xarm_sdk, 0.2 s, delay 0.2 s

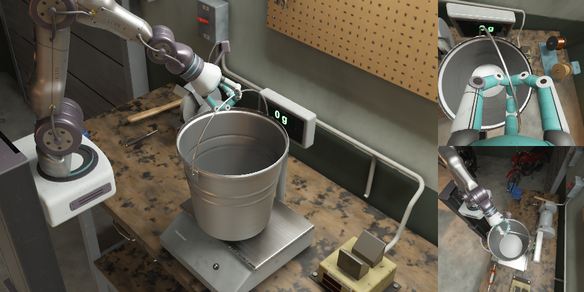R 404 -214 507, 60 -38 -71, -55 -83 -2, 0, tips 0 -4 111, 4 2 111, -5 3 111. Camera -331 -1008 1209, 52 60 -61, 75 -66 -1
arm.set_servo_cartesian([404.4, -214.1, 507.4, -178.0, -45.1, -34.8])
arm.set_gripper_position(0)
arm.move_thumb(0.0, -3.9, 111.3)
arm.move_index(3.7, 2.2, 111.2)
arm.move_middle(-4.8, 2.8, 111.0)

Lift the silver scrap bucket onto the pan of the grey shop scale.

arm.set_servo_cartesian([410.8, -213.0, 492.7, -178.0, -45.1, -34.3])
arm.set_gripper_position(116)
arm.move_thumb(0.0, 10.7, 97.3)
arm.move_index(-14.8, -8.0, 89.8)
arm.move_middle(14.5, -7.8, 90.6)
